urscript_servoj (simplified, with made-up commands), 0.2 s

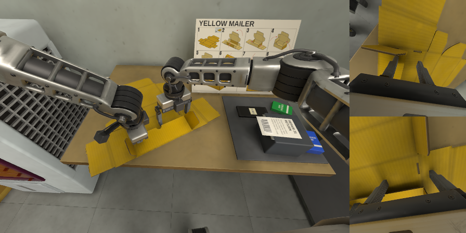R joints 79 17 -96 79 -99 78 -140, 479 -43 15, 2 1 -100, 40 -92 0, 109. L joints 105 20 -127 115 -108 64 33, 401 97 38, 28 12 -95, 87 38 31, 49. Torso joints 462. Base. Head -6 50. Camera 112 -8 452, 64 -7 -76, -11 -99 0
right: servoj([1.3834, 0.2882, -1.6815, 1.3715, -1.7252, 1.3659, -2.4397])
right: rq_move(2)
left: servoj([1.8292, 0.3512, -2.2162, 2.0147, -1.8880, 1.1203, 0.5802])
left: rq_move(141)
set_torso([0.462])
set_base([0.000, 0.000, 0.0000])
set_head([-0.1056, 0.8728])

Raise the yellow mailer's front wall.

right: servoj([1.3580, 0.2661, -1.7078, 1.3398, -1.7423, 1.3552, -2.4447])
right: rq_move(0)
left: servoj([1.8045, 0.3395, -2.2312, 1.9964, -1.9118, 1.1085, 0.5928])
left: rq_move(138)
set_torso([0.460])
set_head([-0.1072, 0.8720])
